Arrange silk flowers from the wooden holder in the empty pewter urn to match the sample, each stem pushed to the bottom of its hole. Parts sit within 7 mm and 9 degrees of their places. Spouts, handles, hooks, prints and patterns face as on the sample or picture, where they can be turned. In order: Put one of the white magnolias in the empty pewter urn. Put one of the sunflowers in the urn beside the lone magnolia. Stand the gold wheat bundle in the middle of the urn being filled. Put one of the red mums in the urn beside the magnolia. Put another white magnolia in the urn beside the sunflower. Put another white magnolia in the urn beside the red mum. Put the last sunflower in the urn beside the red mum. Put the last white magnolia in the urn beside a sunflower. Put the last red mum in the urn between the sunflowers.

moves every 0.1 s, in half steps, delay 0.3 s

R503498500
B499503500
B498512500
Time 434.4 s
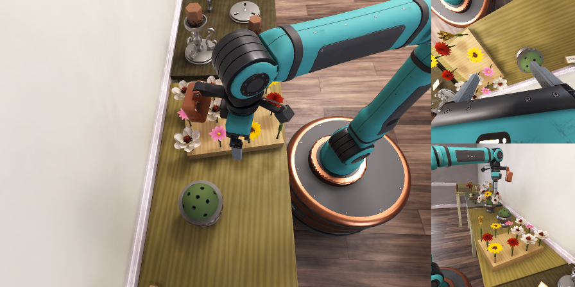C563 R506635325500600500476500403110

R503498500 B496524500
B494537500
B492547500
B490556500
B489562501
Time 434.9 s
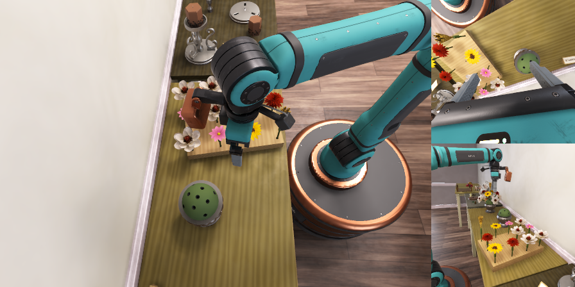C563 R505635317500600500476500403110

B488565501
B488567501
B488566500
B489563500
B490556500
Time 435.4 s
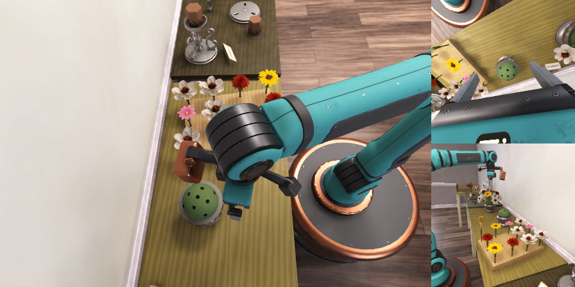C563 R503635284500600500476500403110

B492548500
B493539500
B495528501
B497515501
hold
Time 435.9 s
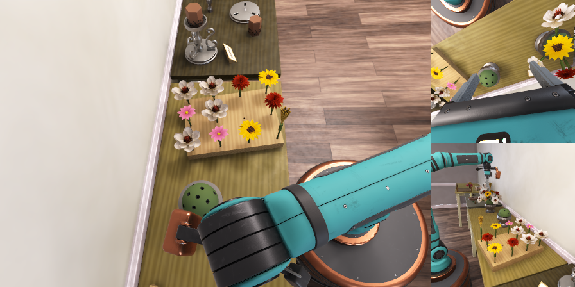C563 R501635256500600500476500403110

hold
hold
hold
hold
hold
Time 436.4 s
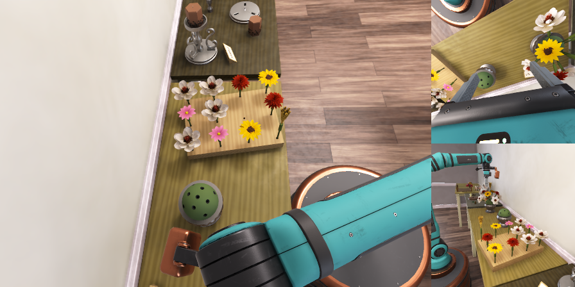C563 R501635252500600500477500403110

hold
R498504510501504502460
R490512519505508503460
R477526538512516505460
R466536552516524507460
R456548569521532509462
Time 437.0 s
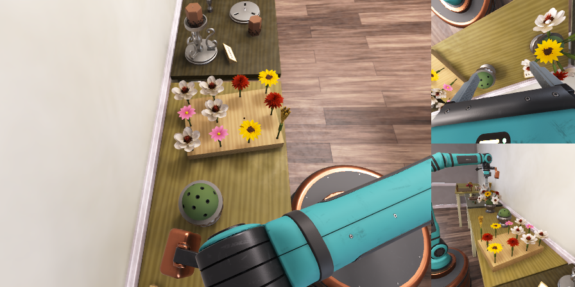C563 R501635252500600500476500403100

R451554578523536509500
R447558583526538512500
R446558582526538512500
R447558583526540512500
R449556582526538512500
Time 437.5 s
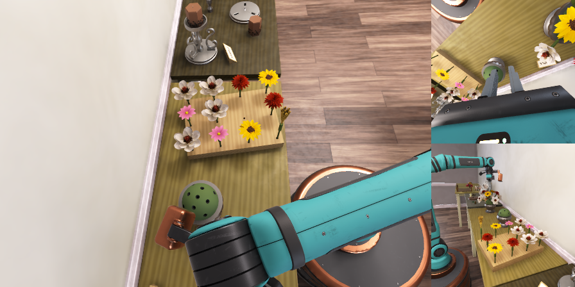C563 R493644263496599512459510409024

R449558582527538511500
R449558582527538511500
R449558582526538512500
R450556584526540512500
R449556582526538512500
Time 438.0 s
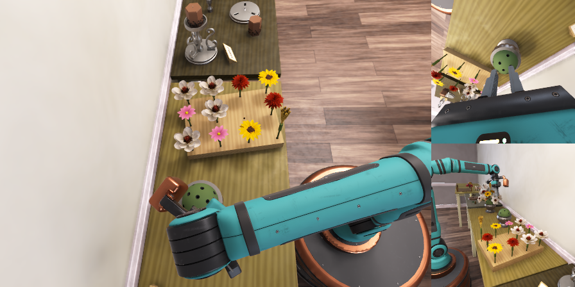C563 R482657281495595532434521428024

R449556582527540511500
R449558582527538511500
R450558581527538511500
R452558582526538512500
R453556581526538512500
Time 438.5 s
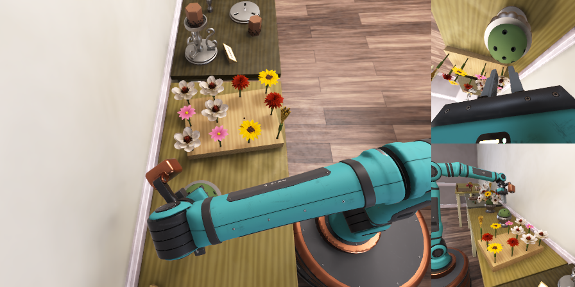C563 R471669299500587550414526455024

R455556580526538512500
R456556579527538511500
R462556579527538511500
R466556578527536511500
R477554575530534511500
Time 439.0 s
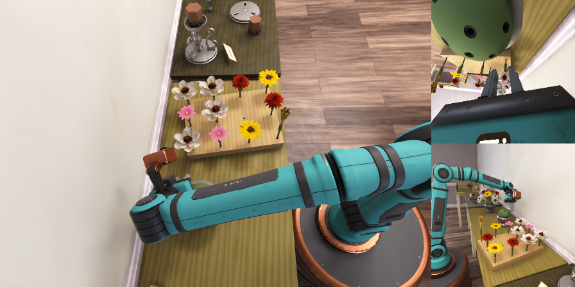C563 R460682316510576564404524487024

R488552570530532511500
R503546568533530511500
R517538567535528510500
R526526562536526509500
R531516555532522507500
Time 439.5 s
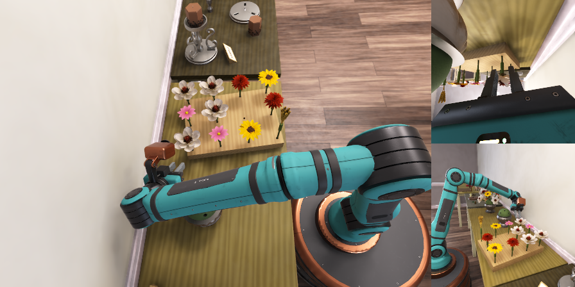C563 R453695333524562575403515518024

R525506542525516505500
R520502527518510503500
R511500517511506501500
R508500509
R505498506503502500500
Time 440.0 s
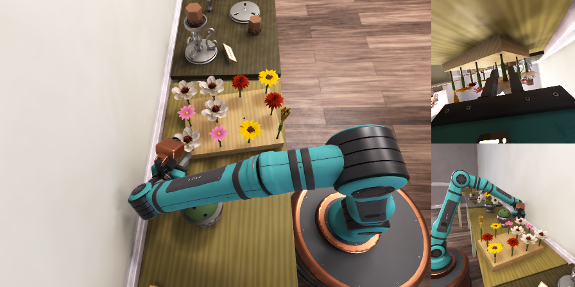C563 R457701345535545582407502538024

hold
hold
hold
hold
hold
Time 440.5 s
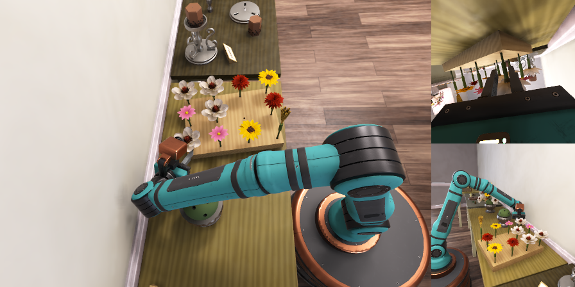C563 R459702348537540584409500540024

hold
R504496502
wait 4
R505502512
R508508525
R513512534
R513512534
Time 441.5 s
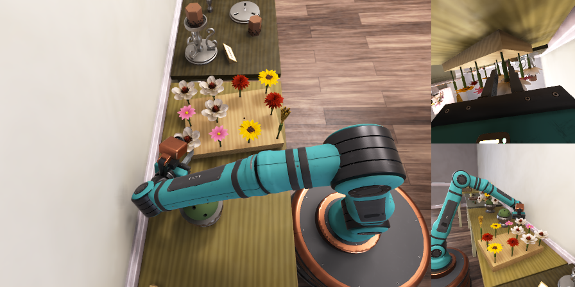C563 R459701348537540584409500540024

R512508524
R507504515
hold
hold
R501498502500500500476
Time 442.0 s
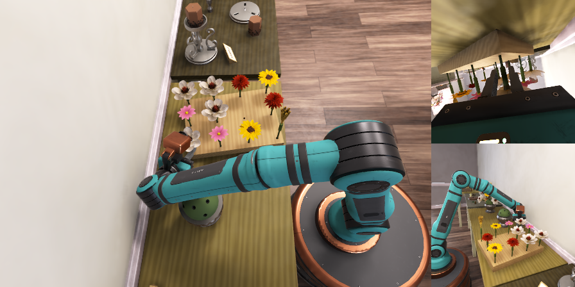C563 R461704354537541584409500540024

hold
hold
hold
hold
hold
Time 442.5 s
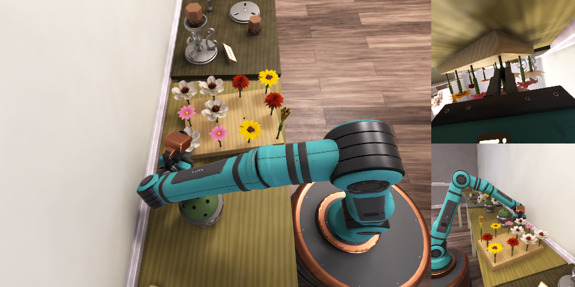C563 R461704354537541584409500540010

R503484500
R503470500
R503450500
R503436500
R502424496500498497500
R498418488498492494500
R494424474497482487500
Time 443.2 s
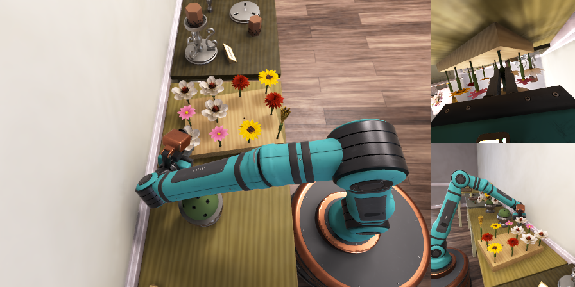C563 R461700354537541584409500540010

R489434462495472481500
R487446451493466477500
R483458446491464474500
R485466445491464474500
R485472445491462474500
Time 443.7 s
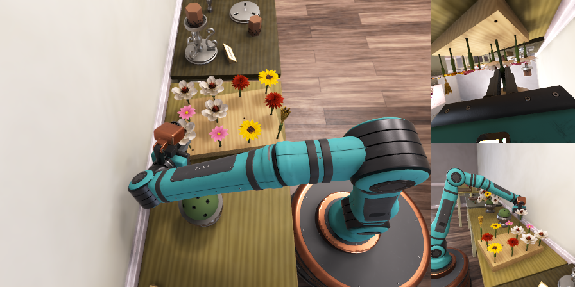C563 R460684349531540586405509530010

R486474446491462474500
R486476446491462474500
R488478445491462474500
R486482443492462475500
R488482445492462475500
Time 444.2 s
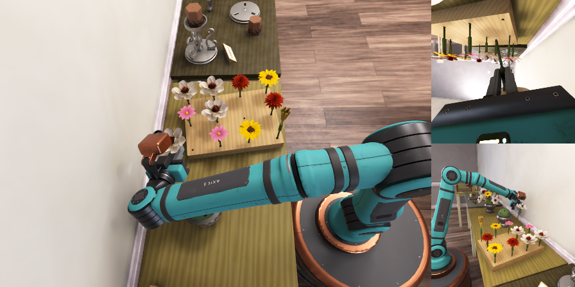C563 R456677337514541590405530502010

R488482445492464475500
R488482445491464474500
R486484443491464474500
R488484445491462474500
R489486444491462474500
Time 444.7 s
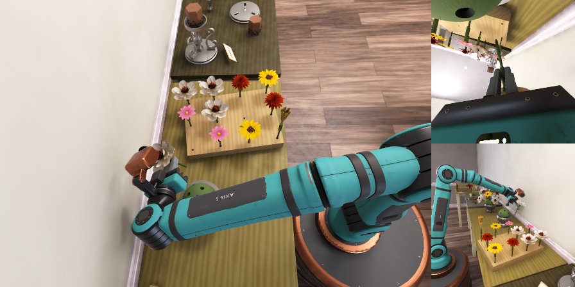C563 R453674326499545589414545476010

R488488442491462474500
R488490442491464474500
R485492442490464472500
R488494442490464472500
R486500443488466471500
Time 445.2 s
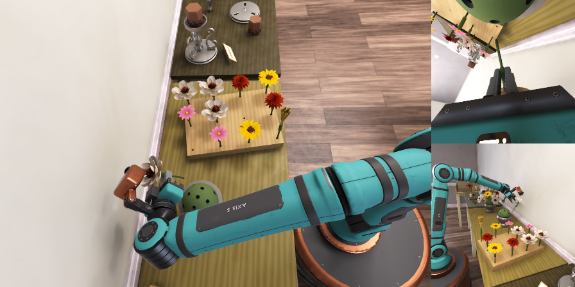C563 R450671314485552584435559452010

R488506442488468471500
R486516443487470469500
R486526443486472468500
R490534448487474469500
R493538454488478471500
